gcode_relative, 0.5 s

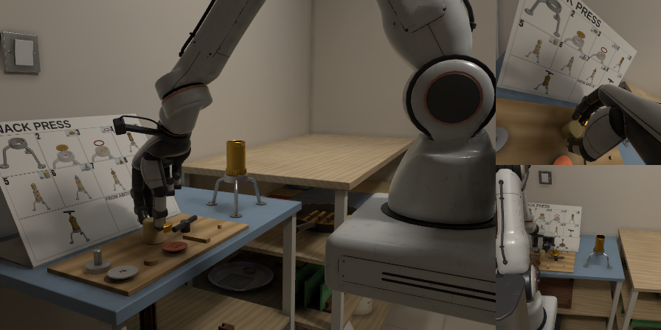R 603 38 64, 0 0 -100, 86 -50 -1, 37, tips 21 36 177, 33 95 178, 9 93 178, -14 57 94, -30 56 85. Base. Camera 14 710 324, 47 -87 -17, -88 -47 0

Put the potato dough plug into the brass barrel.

G91 G1 X0.7 Y-8.1 Z20.7 A0.0 B0.0 C0.0 S20.8
M100 (thumb) -0.4 1.0 -0.4
M100 (ring) 0.1 -0.2 -6.5
M100 (little) 0.8 1.1 -5.7
